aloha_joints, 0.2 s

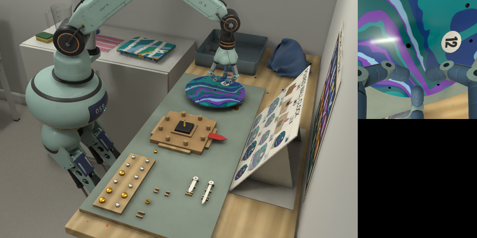R joints -19 36 81 -4 55 -14, 533 190 95, 0 0 -100, 82 58 0, 24, tips 0 -20 132, 17 10 133, -17 10 133. Torso joints 265. Base. Camera 816 -1112 836, -28 77 -58, 94 35 2
[-0.338, 0.628, 1.413, -0.063, 0.960, -0.244, 0.17, 0.000, -0.020, 0.132, 0.017, 0.010, 0.133, -0.017, 0.010, 0.133, 0.265, 0.000, 0.000, 0.000]

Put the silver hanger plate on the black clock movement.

[-0.325, 0.694, 1.305, -0.060, 1.002, 0.010, 0.17, 0.000, -0.020, 0.133, 0.018, 0.010, 0.133, -0.017, 0.010, 0.133, 0.265, 0.000, 0.000, 0.000]
